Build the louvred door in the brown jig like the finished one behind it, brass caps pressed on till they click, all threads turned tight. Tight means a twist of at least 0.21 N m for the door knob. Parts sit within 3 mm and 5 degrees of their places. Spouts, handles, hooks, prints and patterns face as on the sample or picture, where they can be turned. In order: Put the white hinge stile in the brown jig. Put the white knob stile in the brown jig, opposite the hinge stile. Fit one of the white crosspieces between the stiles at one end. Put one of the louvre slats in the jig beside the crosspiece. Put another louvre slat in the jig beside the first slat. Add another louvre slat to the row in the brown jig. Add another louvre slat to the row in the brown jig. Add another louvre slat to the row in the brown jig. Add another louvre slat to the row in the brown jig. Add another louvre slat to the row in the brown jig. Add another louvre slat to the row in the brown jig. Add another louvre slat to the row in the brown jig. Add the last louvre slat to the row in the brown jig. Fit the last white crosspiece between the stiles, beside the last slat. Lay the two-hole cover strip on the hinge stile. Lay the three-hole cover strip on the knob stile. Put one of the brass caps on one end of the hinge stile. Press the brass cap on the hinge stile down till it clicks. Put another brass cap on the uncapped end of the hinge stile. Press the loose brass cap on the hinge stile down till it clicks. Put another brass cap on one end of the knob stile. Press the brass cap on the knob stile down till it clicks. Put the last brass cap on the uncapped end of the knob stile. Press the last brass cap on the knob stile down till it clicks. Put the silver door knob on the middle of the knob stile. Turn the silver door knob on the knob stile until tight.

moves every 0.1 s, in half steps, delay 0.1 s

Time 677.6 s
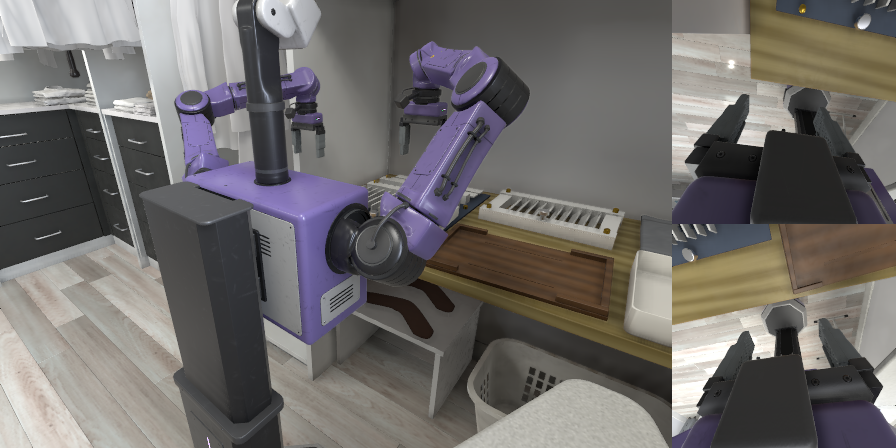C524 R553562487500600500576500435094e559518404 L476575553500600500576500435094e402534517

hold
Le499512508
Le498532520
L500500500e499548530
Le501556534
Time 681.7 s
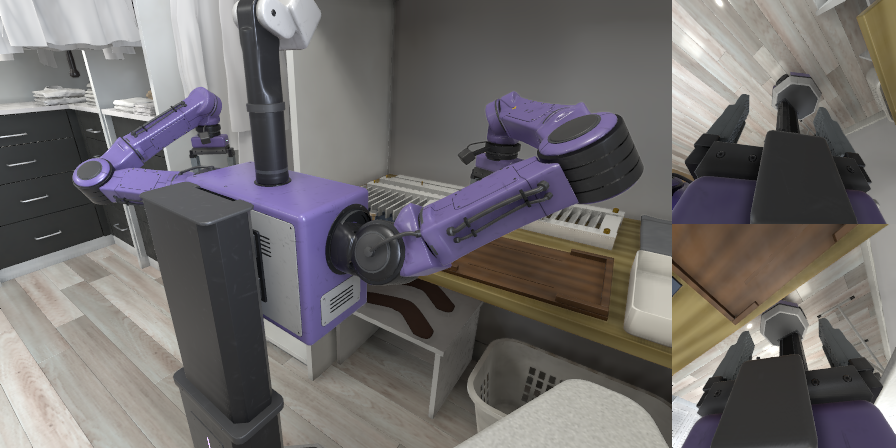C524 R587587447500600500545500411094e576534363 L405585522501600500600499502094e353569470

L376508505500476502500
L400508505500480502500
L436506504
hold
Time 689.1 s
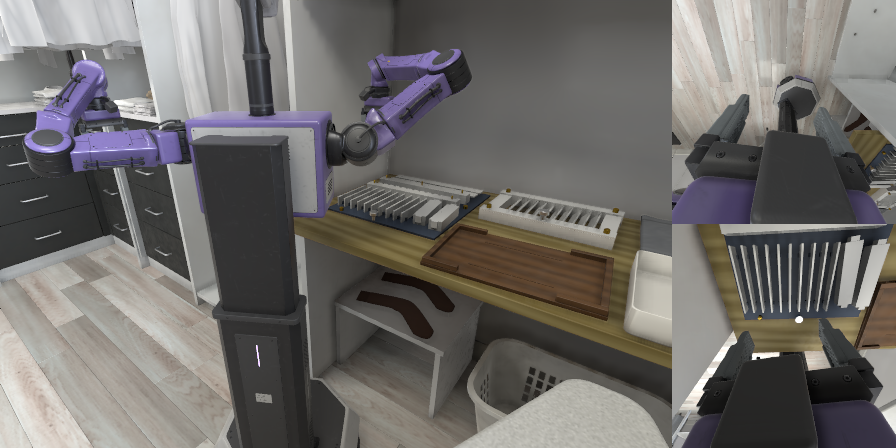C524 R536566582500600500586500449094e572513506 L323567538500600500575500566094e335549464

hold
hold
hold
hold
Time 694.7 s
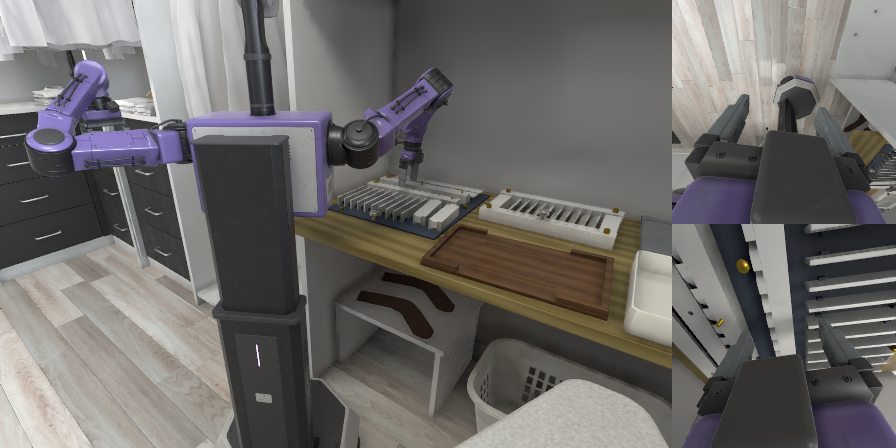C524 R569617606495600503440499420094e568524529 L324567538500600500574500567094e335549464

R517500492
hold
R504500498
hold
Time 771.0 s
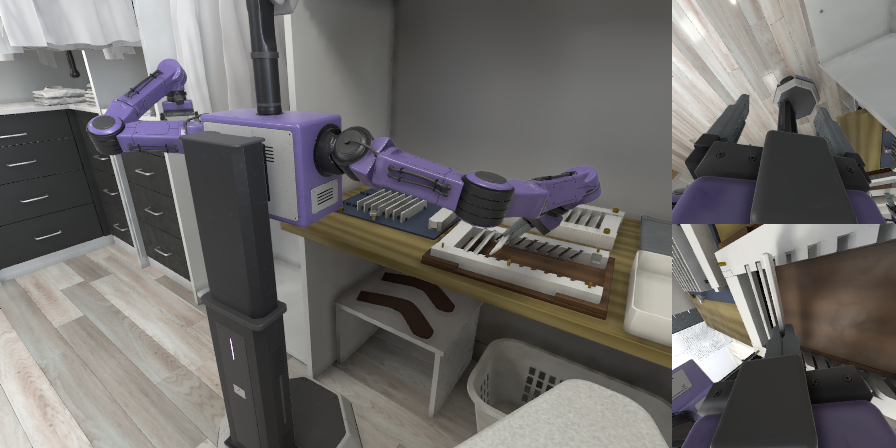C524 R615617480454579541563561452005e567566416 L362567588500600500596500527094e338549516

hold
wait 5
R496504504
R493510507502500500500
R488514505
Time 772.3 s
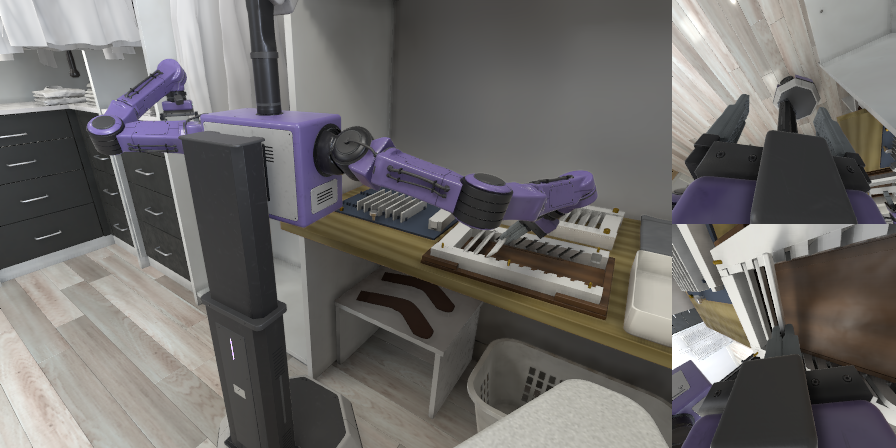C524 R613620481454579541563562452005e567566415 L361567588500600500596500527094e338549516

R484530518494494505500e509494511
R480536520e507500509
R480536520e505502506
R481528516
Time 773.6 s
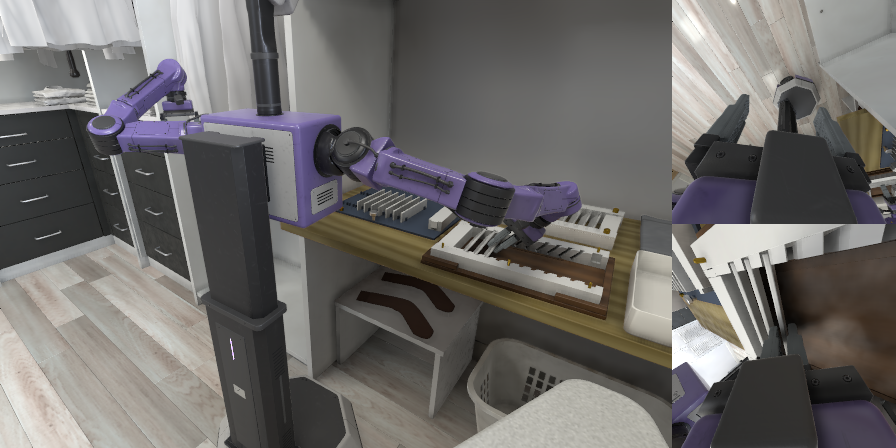C524 R608628485451579537562562452019e568566417 L362567588500600500596500527094e338549516

R523456484
R523440492498500496500
R513434509495500494500
R484444542493500491500
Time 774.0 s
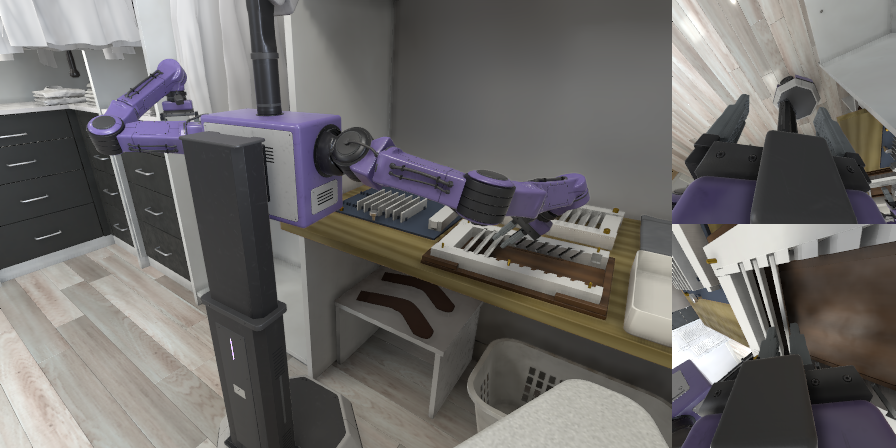C524 R611621483452579537563561452019e568565417 L362567588500600500596500527094e338549516

R457460574489500489500
R433476600489500485500
R418488614489502485500
R410496621489502485500
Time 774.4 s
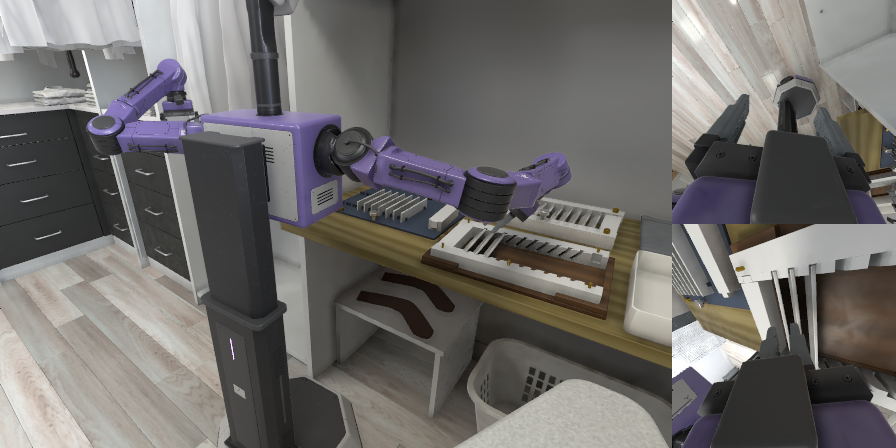C524 R605615494457584533567554449019e569564417 L362567588500600500596500527094e338549516

R408500621489502485500
R409500623489502485500
R409500623488502483500
R409500623488502483500e541400593
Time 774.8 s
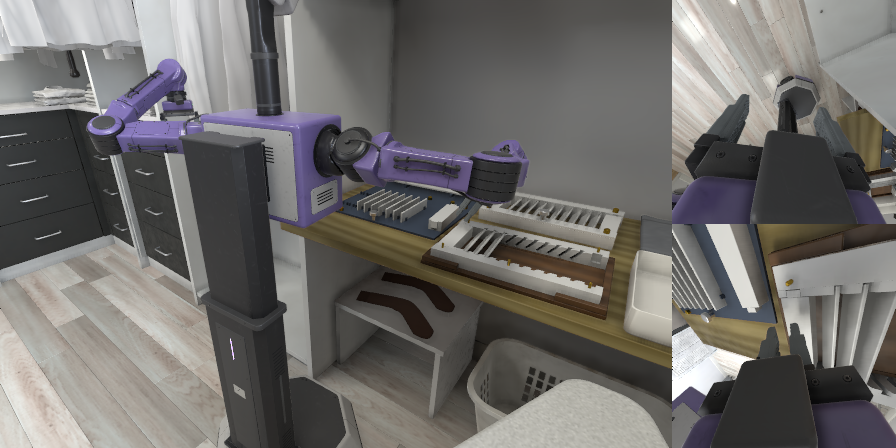C524 R591615513464589527570545445019e573557422 L362567588500600500596500527094e338549516

R407500623488502483500
R407502623489502485500
R407502623489502485500
R409502623489502485500e504416654
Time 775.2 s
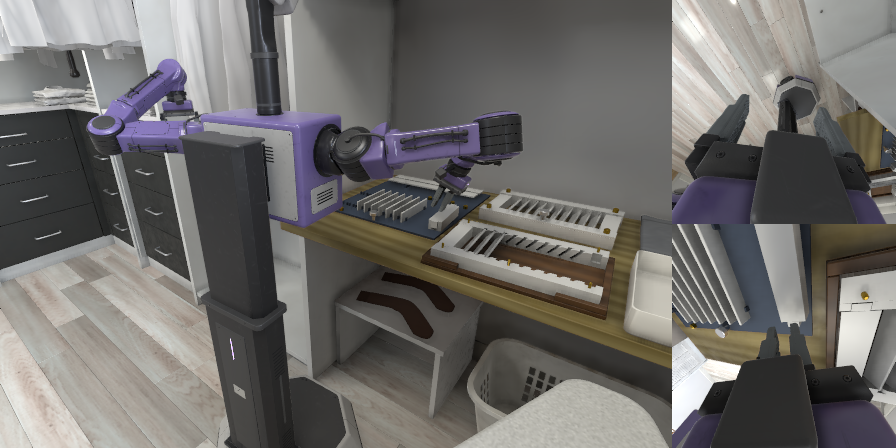C524 R577615532473594521573534441019e579541438 L362567588500600500596500527094e338549516

R407502623491502485500e490430662
R407500625491502485500e477442665
R407500625491500485500e463450666
R407500625489500485500e447460667
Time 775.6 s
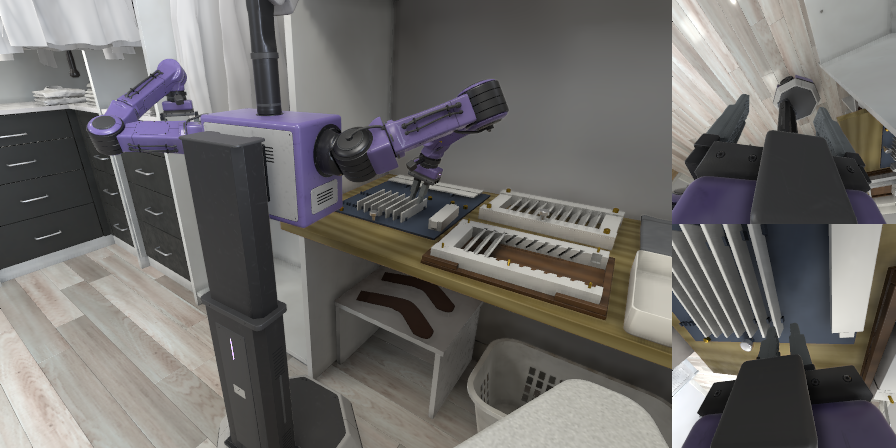C524 R563615551481597515575524439019e579528463 L362567588500600500596500527094e338549516

R407500625489502485500e435472665
R407498625489502485500e424484657
R407498625491502485500e413496650
R408500621491502485500e406508639
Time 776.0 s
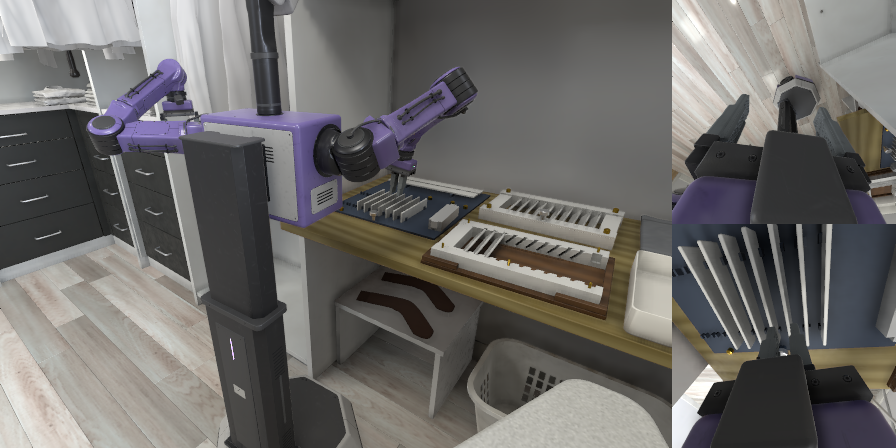C524 R549615570489599508576513437019e570523489 L362567588500600500596500527094e338549516

R414502614491502485500e403518627
R421506604491502487500e406528611
R434512588493500489500e416536592
R453524562495500492500
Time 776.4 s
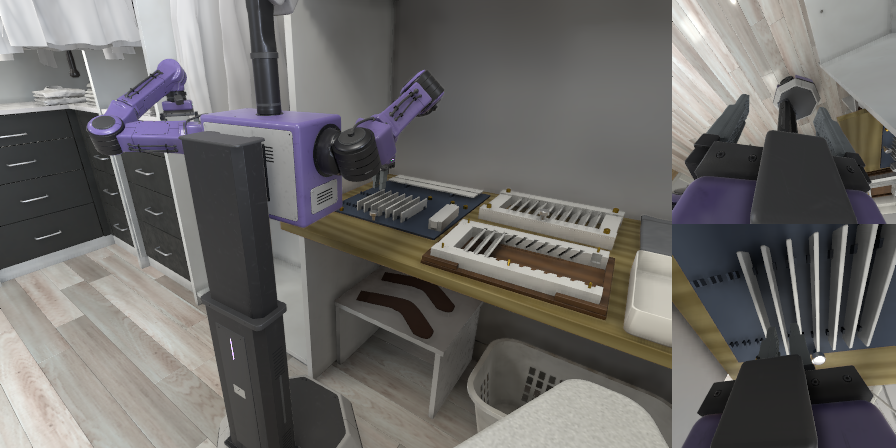C524 R536615587497600502576503436019e556525509 L361567588500600500596500527094e338549516

R473530539
R489526517
hold
R500506502
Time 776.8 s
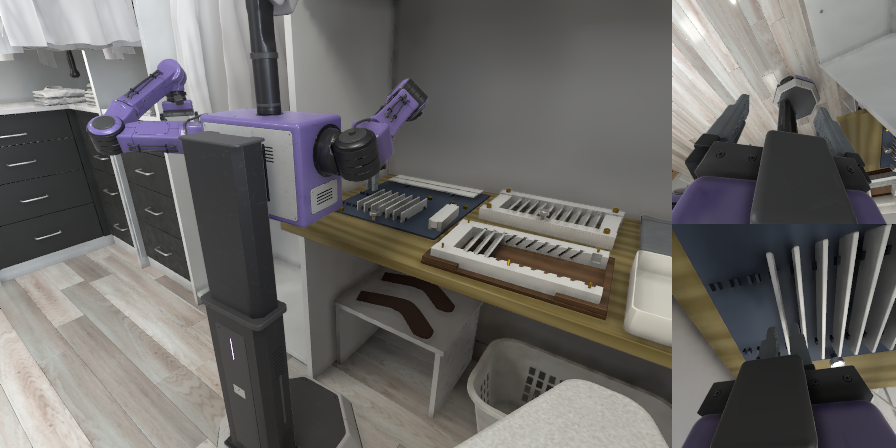C524 R532619593500600500577500436019e548530518 L361567588500600500596500527094e338549516

hold
hold
hold
hold
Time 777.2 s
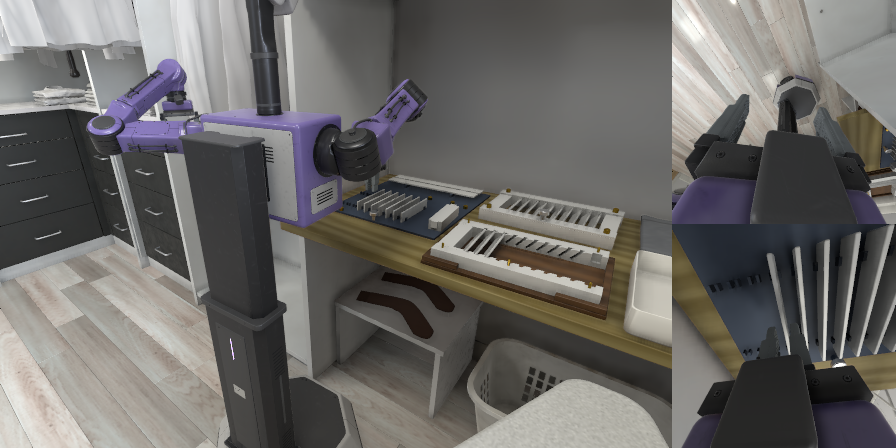C524 R532620593500600500577500436019e548531518 L361567588500600500596500527094e338549516

hold
R500516500
R500534500500500498500
R500546500
R500548500
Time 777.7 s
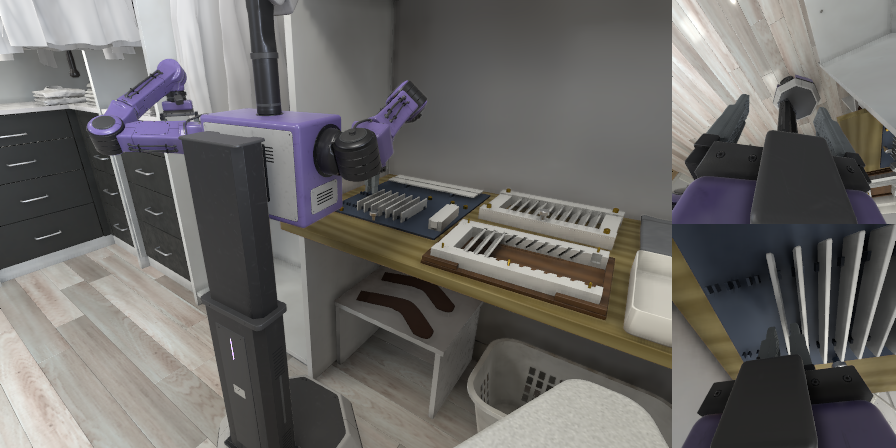C524 R532623593500600500577500436019e547531519 L361567588500600500596500527094e338549516

R502534502
hold
R500506500
hold
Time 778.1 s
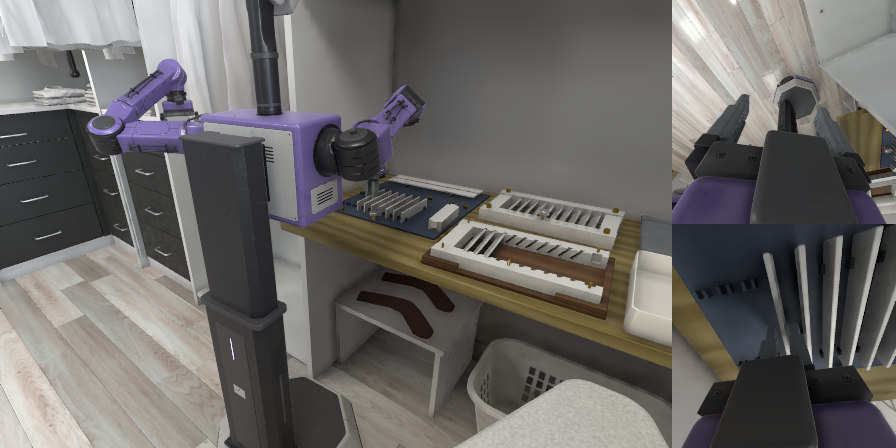C524 R532628594500600500577500436019e546535520 L362567588500600500596500527094e338549516

hold
R500500500
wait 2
R500500500500500500481
hold
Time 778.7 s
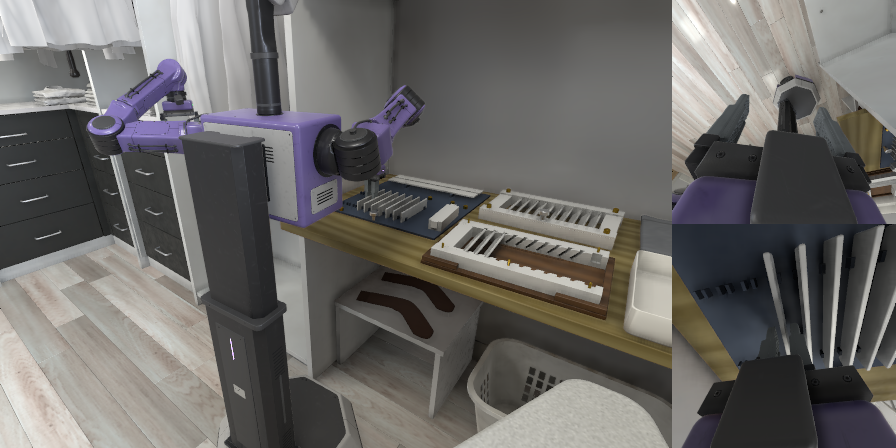C524 R532628594501600500577500436019e546535520 L362567588500600500596500527094e338549516

hold
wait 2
R500498500
R500484500
R500460498
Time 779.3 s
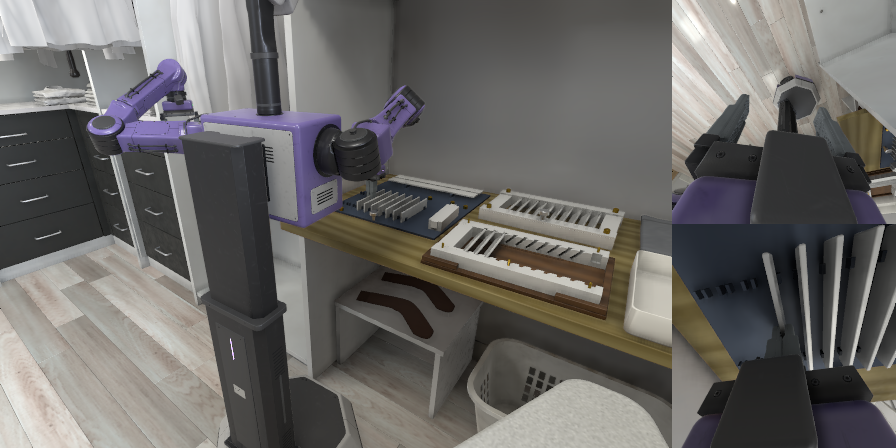C524 R532628594501600500577500436005e546534520 L362567588500600500596500527094e338549516

R505436493502500502500e516466478
R514420483
R531424463505500506500
R549446441505500508500
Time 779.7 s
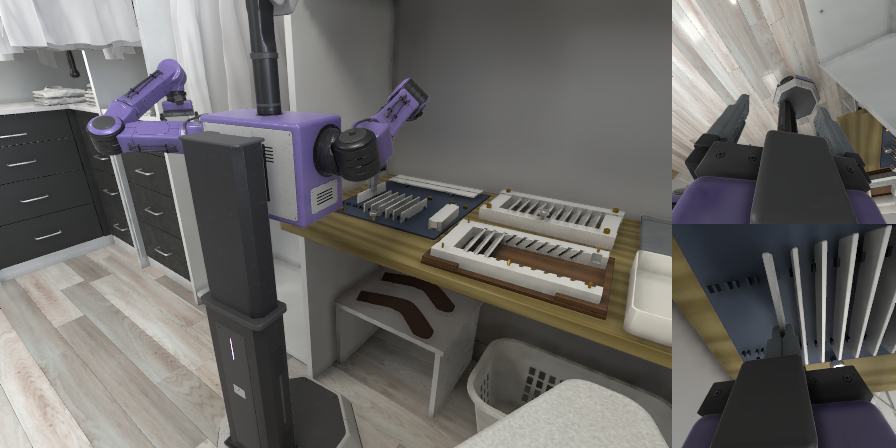C524 R533619592500600501577501436005e548530518 L361567588500600500596500527094e338549516

R567470420507500511500e580462408
R582488402509498513500e591474391
R587496394511498513500e595486377
R590500389511498513500
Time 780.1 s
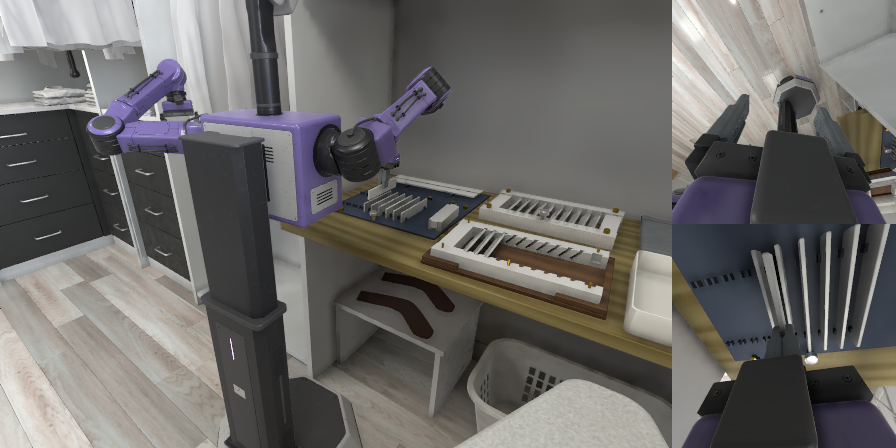C524 R543613581495600506577508436005e559523505 L361567588500600500596500527094e338549516

R590502387511500513500
R588504388511500515500
R588504386511500515500e563528350
R588504386511498515500e552538345
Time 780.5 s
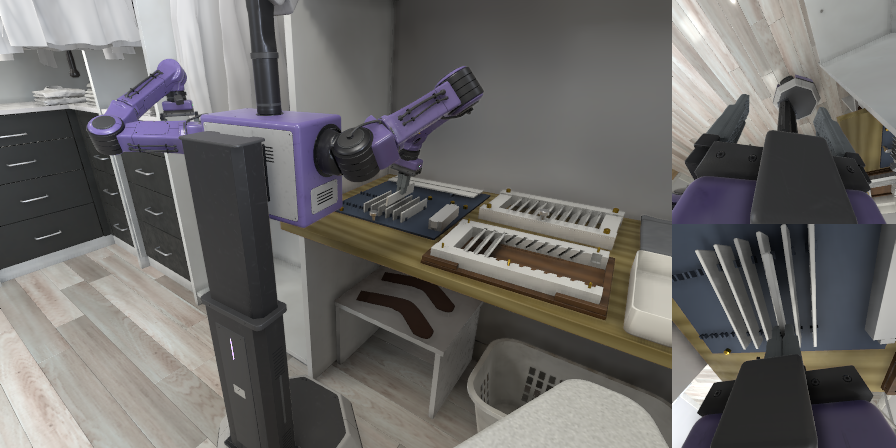C524 R557614563487598513576518437005e572522484 L361567588500600500596500527094e338549516

R590502385511498513500e542550342
R590502385511498513500
R590502383511500513500
R588504384511500513500
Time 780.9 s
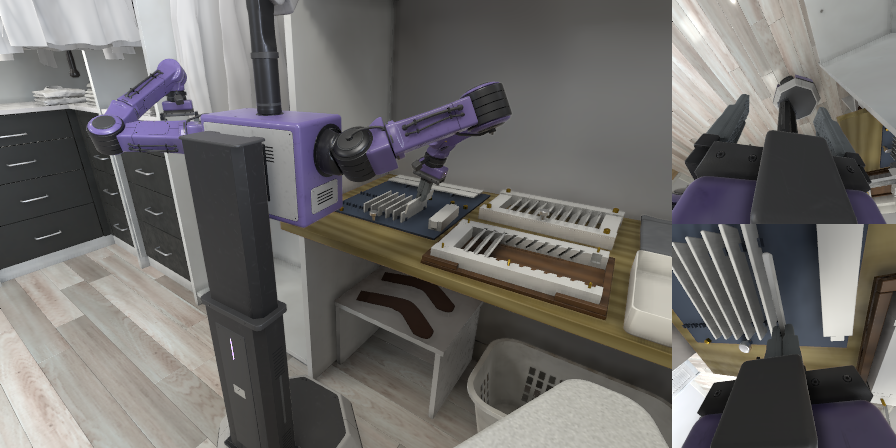C524 R571614546480596519575528440005e579529460 L362567588500600500596500527094e338549516

R588504384511500513500
R586504384511498515500
R586504382511498515500
R586504380511498515500
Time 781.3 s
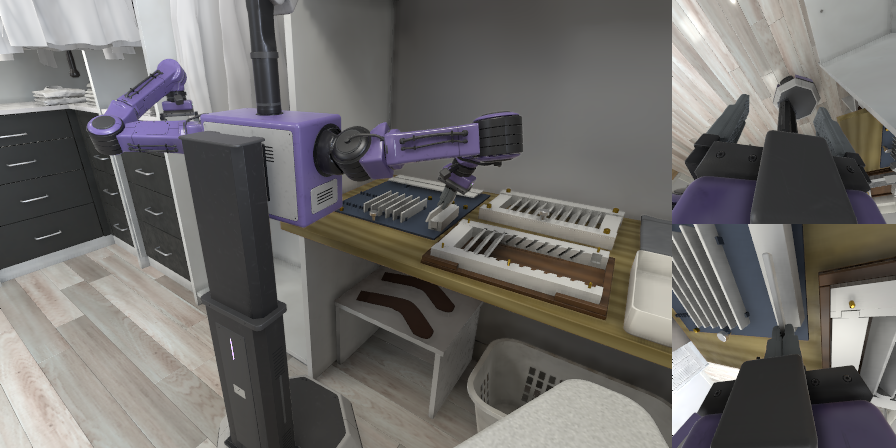C524 R584614528473593526572537442005e579541437 L362567588500600500596500527094e338549516

R586504380511500513500
R586504380511500513500
R584504380511498513500
R585504378511498513500
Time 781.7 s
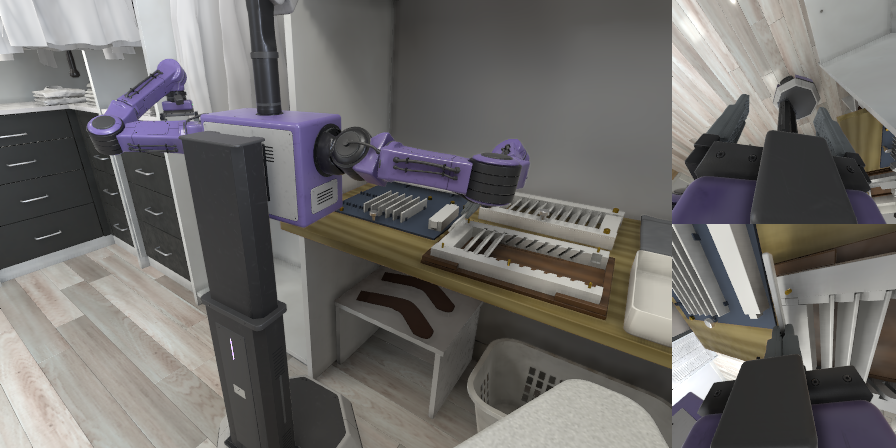C524 R597614510466588533569547445005e573558422 L362567588500600500596500527094e338549516

R585504376509498515500
R585502376509500515500
R582502380509500513500
R576502387511500511500
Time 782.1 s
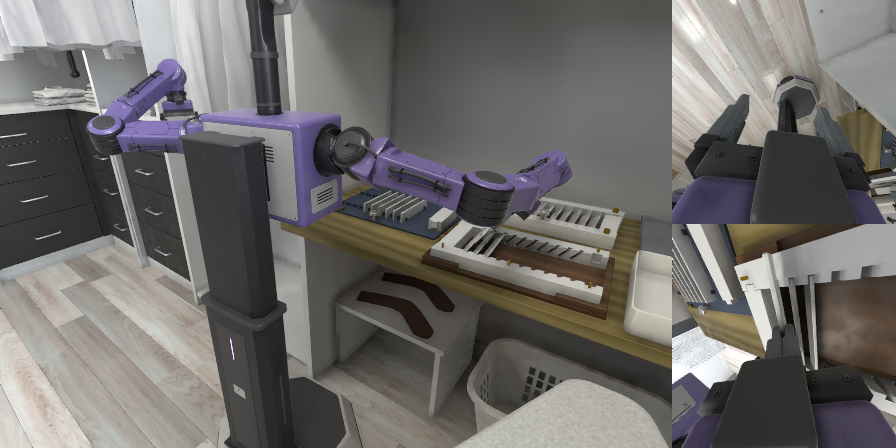C524 R610614491459583538566556449005e568566417 L362567588500600500596500527094e338549516

R564508406509498509500
R546516432
R528520459502500504500
hold
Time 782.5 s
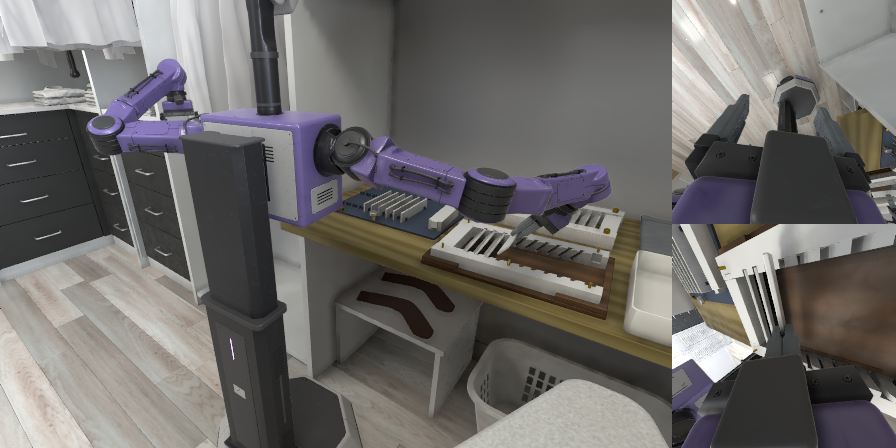C524 R619616477455579542563561453005e569564418 L362566588500600500596500527094e338549516

hold
hold
R502500498
hold
hold
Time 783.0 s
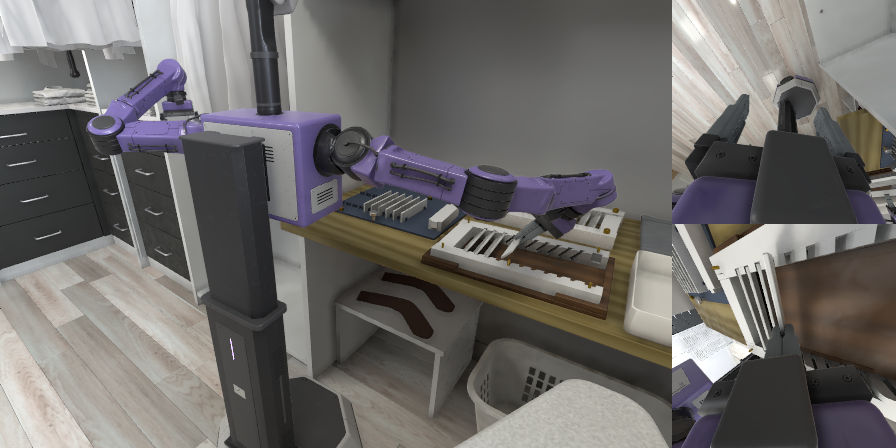C524 R620617476454579542563562452005e570563419 L362567588500600500596500527094e338549516

hold
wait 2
R496504502
R492510505
R488514503
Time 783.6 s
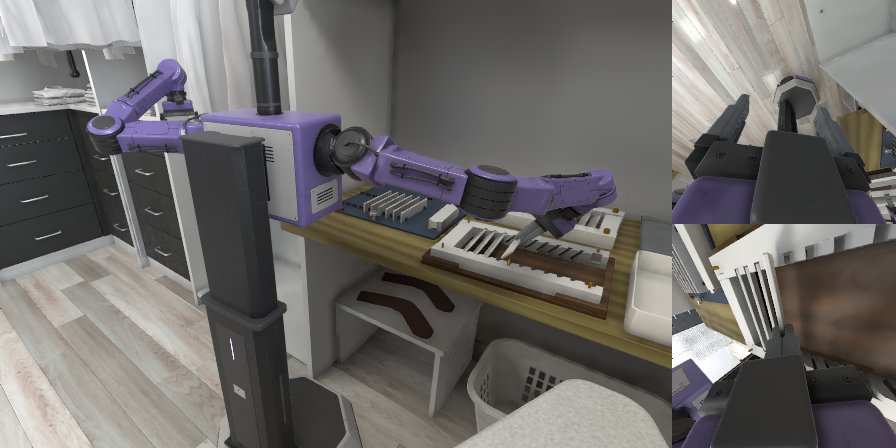C524 R620618476455579542563562452005e570563419 L362567588500600500596500527094e338549516

R486512501498498500500
R488512501496498502500
R488514505496496502500
R487522511494494505500
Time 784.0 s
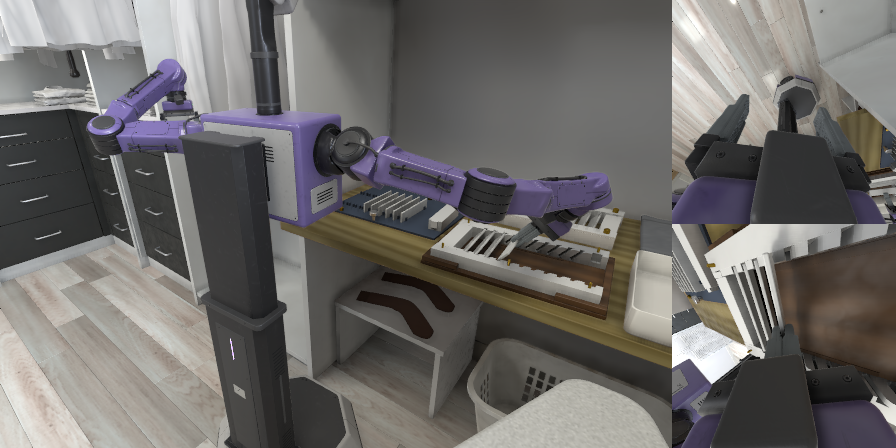C524 R618620476454579541563562452005e569564418 L361567588500600500596500527094e338549516

R484530518
R480536520496496502500
R480536518
R481528514
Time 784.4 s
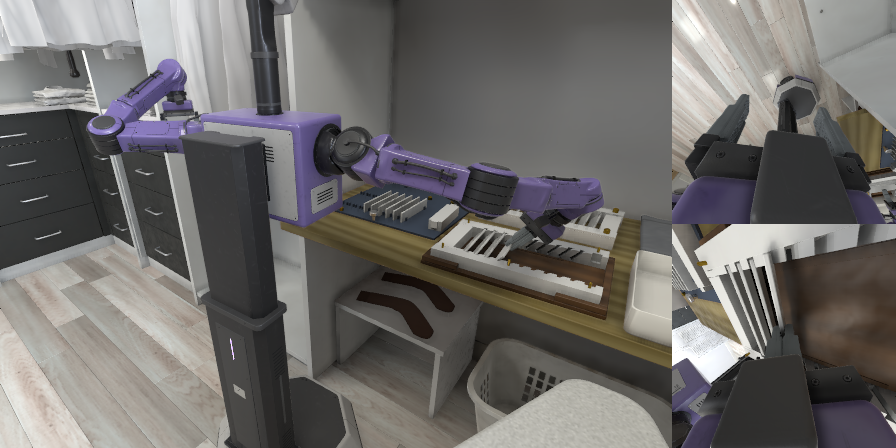C524 R616624479451579538563562452005e571562420 L362567588500600500596500527094e338549516

R487520509
hold
hold
R498502502
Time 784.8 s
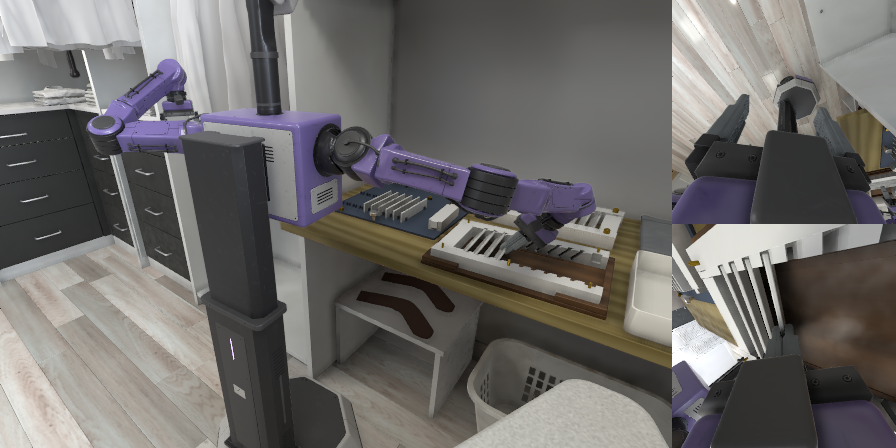C524 R614627480451579537563562452005e570562419 L362567588500600500596500527094e338549516

hold
hold
hold
R500498500500500500514
R504494498
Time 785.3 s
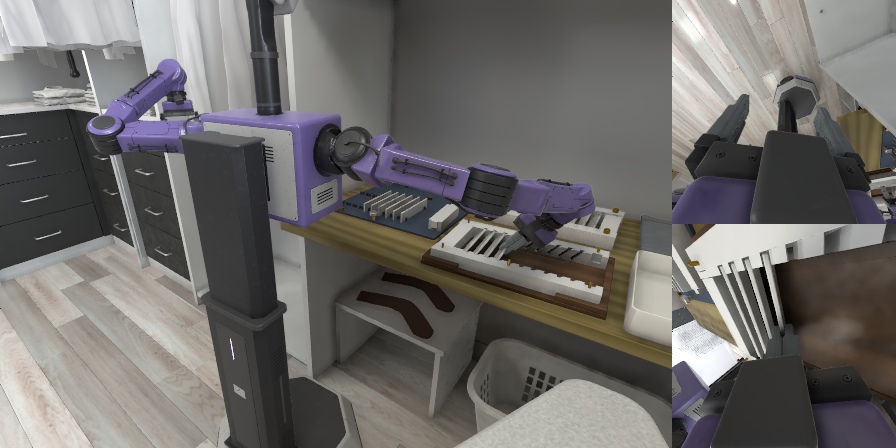C524 R614628481451579537563562452006e570562419 L362567588500600500596500527094e338549516

R513476491
R523456484
R523440492498500498500
R513436507495500494500
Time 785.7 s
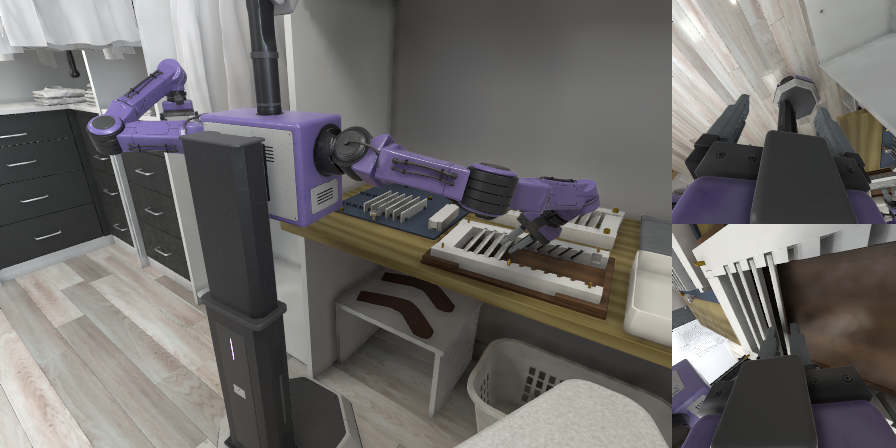C524 R616624479451579538563562452019e571562419 L362567588500600500596500527094e338549516

R484444542491500491500
R456460572489500489500
R433476598489502487500
R420488612489502485500
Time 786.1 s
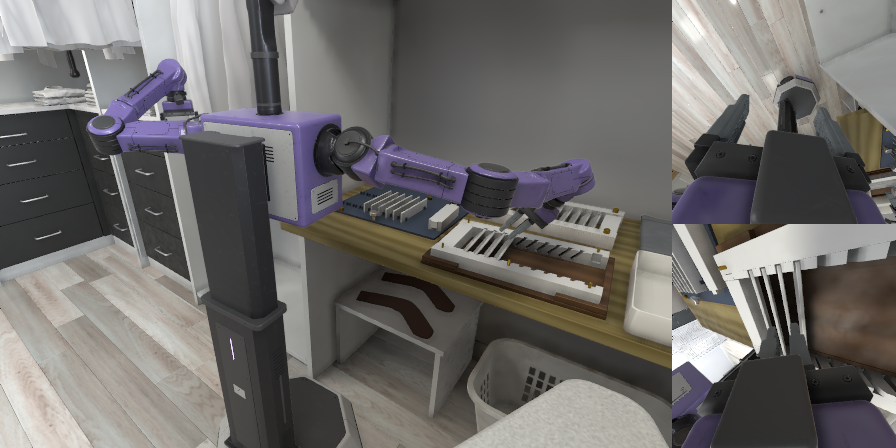C524 R613616485455583534566556450019e570562419 L362566588500600500596500527094e338549516

R412496620488502483500
R409498623488502483500
R409500623489502485500
R409500623489502485500
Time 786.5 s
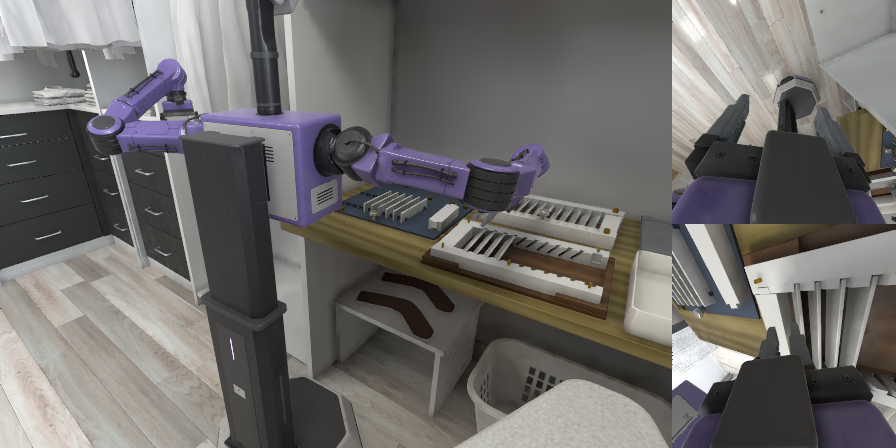C524 R600615504463588528570547445019e571560420 L362567588500600500596500527094e338549516

R409502623489502485500
R409500623489500485500
R409500623489500485500
R408502621489502485500
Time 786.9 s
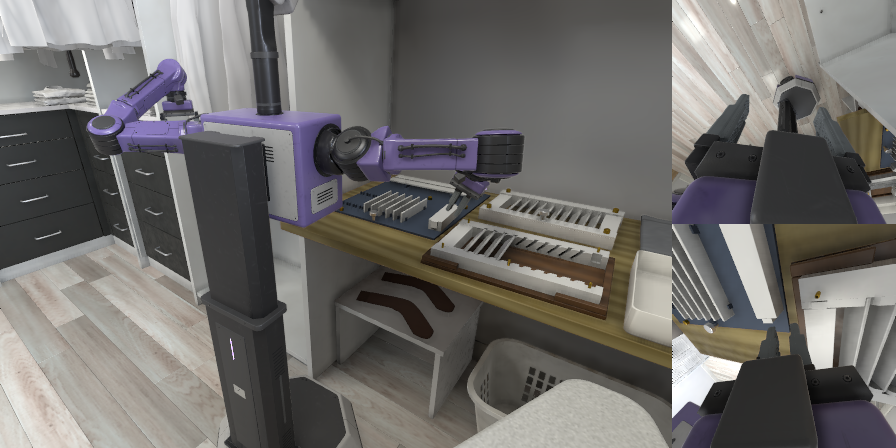C524 R587615523470593522573537442019e577547430 L362567588500600500596500527094e338549516

R407502623488502483500
R407502623490502483500
R407500623490500483500
R407500623489502485500e473442663
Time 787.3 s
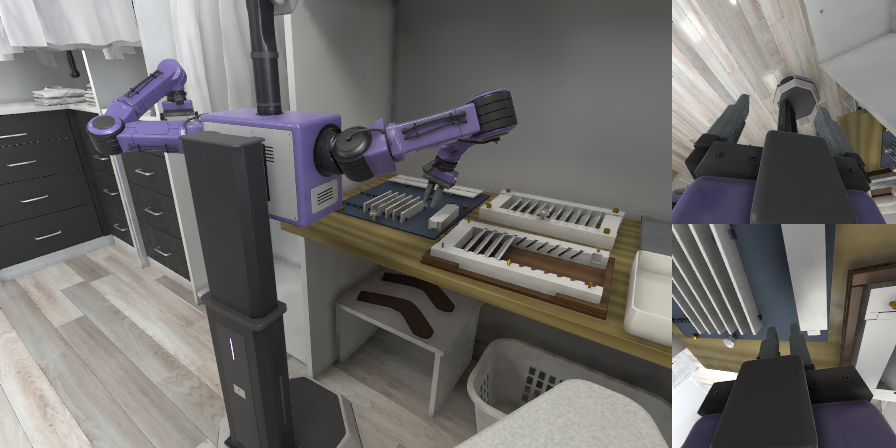C524 R573615541479597516575526439019e580532452 L362567588500600500596500527094e338549516

R407500623489502485500
R409500625489502485500
R407500625489502485500
R409500625489502485500e424488654
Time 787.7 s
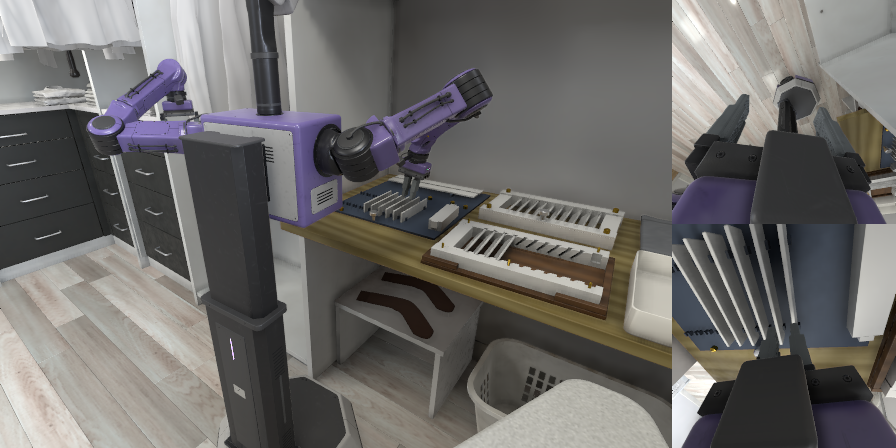C524 R559615560487599509576515437019e575524477 L362567588500600500596500527094e338549516

R408500621491500485500e418502642
R414502614491500485500e415514630
R423506601493500487500
R434514586493502489500
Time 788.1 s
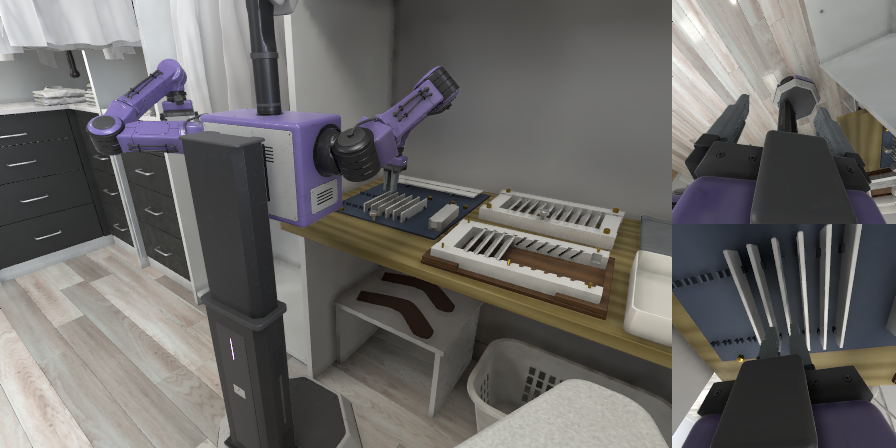C524 R545615578496600503577505436019e563523500 L361567588500600500596500527094e338549516

R453524562
R473530539
R489526517500500498500
hold
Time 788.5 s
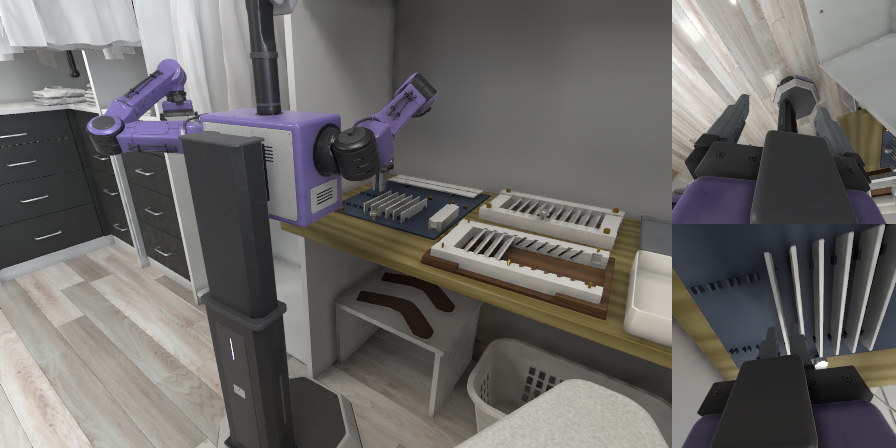C524 R538618588500600500576500436019e553527513 L361567588500600500596500527094e338549516

R500506502
hold
hold
hold
